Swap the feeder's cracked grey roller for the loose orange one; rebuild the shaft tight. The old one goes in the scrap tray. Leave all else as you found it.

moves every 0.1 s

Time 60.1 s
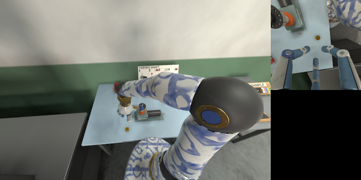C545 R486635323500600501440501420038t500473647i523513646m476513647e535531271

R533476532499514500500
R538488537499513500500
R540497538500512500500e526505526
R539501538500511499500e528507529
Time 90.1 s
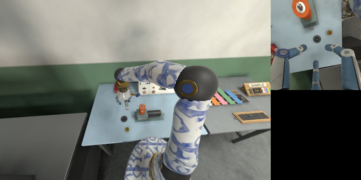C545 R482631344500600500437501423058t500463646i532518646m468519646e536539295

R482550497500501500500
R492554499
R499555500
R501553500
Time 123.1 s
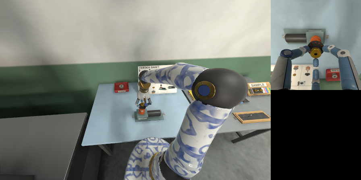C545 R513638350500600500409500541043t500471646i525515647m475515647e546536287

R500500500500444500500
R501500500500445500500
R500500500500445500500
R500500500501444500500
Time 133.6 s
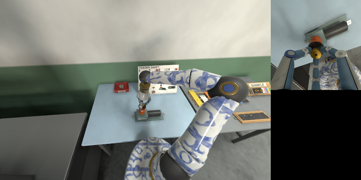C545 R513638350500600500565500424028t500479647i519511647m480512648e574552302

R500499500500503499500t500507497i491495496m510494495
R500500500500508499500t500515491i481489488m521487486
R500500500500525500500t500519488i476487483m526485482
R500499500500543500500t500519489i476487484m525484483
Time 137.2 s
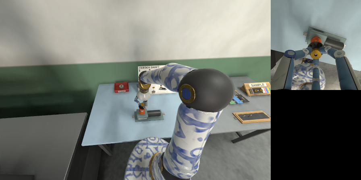C545 R513639350500600500599500485024t500480645i518509645m483511646e536534284

R500498501500517500500
R500498501500517500500
R500498501500517500500i465485474m532476473
R500498501500516500500
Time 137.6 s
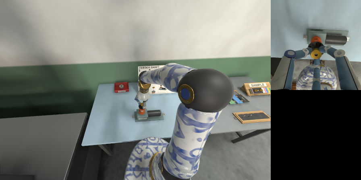C545 R513639350500600500592500461025t500480645i519507645m484514646e536534284

R500498501500515500500
R500498501500514500500t500527484i464488474m531472472
R500498500500513500500
R500498500500511499500t500526485i463491474m529469472
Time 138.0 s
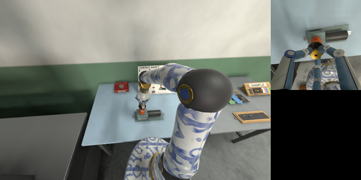C545 R513639350499600500584500446024t500481645i519505645m485516646e535534284

R500498500500507499500
Ri463493475m527467472
hold
Ri462495475m527466471
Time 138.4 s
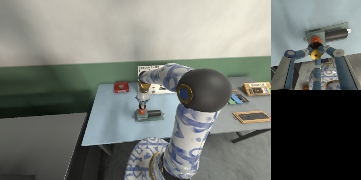C545 R513639350500600500581500441024t500481645i518504645m485516646e535534284

R500498500501502500500
R500498500501505500500i462496475m527464471
R500498500500508500500
R499498500500507500500
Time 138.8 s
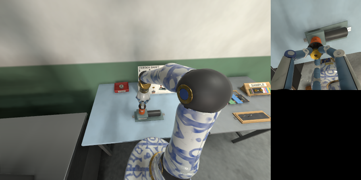C545 R513639350500600500577500436024t500481645i518506645m484515646e535534284

R499498500500504500500i463496475m527464470
hold
Rt501526484i462497475m527463469
hold
R499498500500503500500t501526485i462498476m527462469
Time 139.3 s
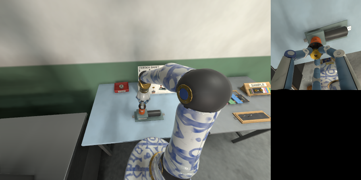C545 R513639350500600500576500435024t500481645i517506645m483515646e535534284

R499498499500505500500
Rt501526485i462499476
R499498499501503500500t501526484i462500476m526461468
hold
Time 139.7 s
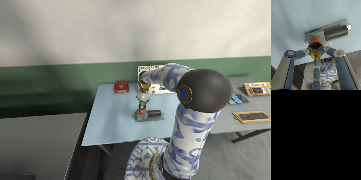C545 R513639350500600500574500433024t500482644i518507645m478506646e535534284

Rt501526485i462501476m527461468
Rt501516492i469495482m520492486
R500497491499497500500t500500501i495495497m498510507
R498498490499493500500t500493503i507497502m486517512
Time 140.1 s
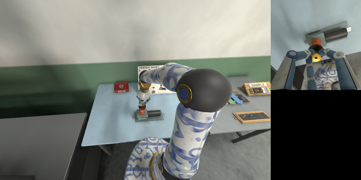C545 R513638351500600501575501434017t500487643i512510644m488485636e535534284

R498499491499491499500t500493502i507498501m486517510e504499499
R499500493499491499500t500494500i505499500m486516509e504500500
R501502497499491500500t500496500i502499499m487514508
R501499499499491500500t500493501i505502500m493515504
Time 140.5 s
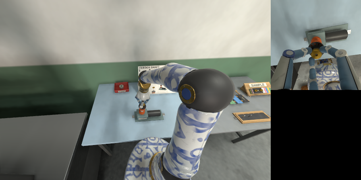C545 R513638350500600500582500443030t500479644i520509645m475500645e536534284

R501488499t500485502i511508501m493515502
R500477499501498500500t500482502i516511501m490516501
R500470498504498501500t500484501i513510501m491513500
R501468497507497502500
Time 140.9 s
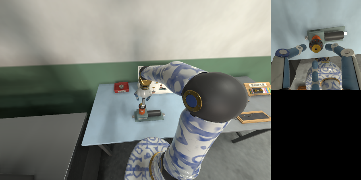C545 R513630350500600503585502448061t500461646i534518646m466517647e536533278

R501472496512497503500
R502478496515496503500m499502500
R502481495517495503500
R502482495517495503500
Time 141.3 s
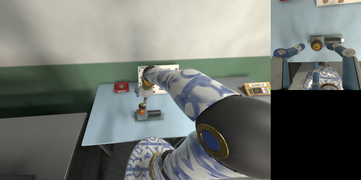C545 R513619348494597525588517456069t500457646i537521647m463521647e534530261

R501482494517495503500
R501483495517496503500
R501483495517496503500
R502483495517496502500
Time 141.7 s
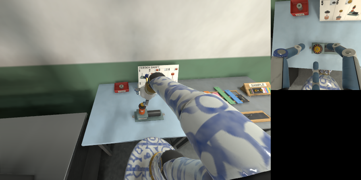C545 R513612347488587548590530468069t500457646i537521647m463521647e532532243

R502483495517496502500
R501484495517496502500
R501484495517496501500
R501485495516497501500
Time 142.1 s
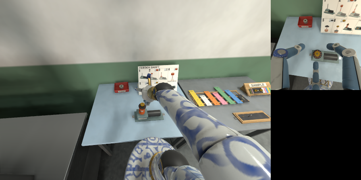C545 R514605345483573567591538482069t500457646i537521647m463521647e535536228

R501488496513498501500
R501492498509498501500
R501496499505499500500
hold
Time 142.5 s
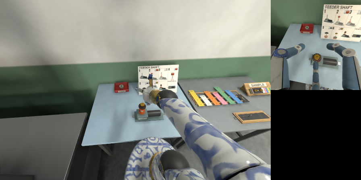C545 R514602345481564574591541488069t500457646i537521647m463521647e538539221

hold
hold
hold
hold
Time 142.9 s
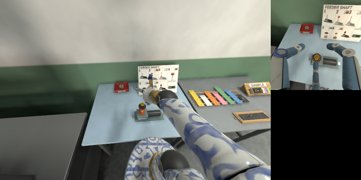C545 R514602345481564574591541488069t500457646i537521647m463521647e538539221

hold
hold
hold
hold
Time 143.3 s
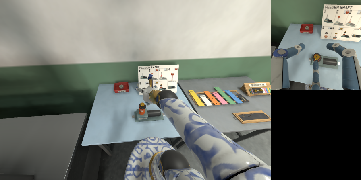C545 R514602345481564574591541488069t500457646i537521647m463521647e538539221

done
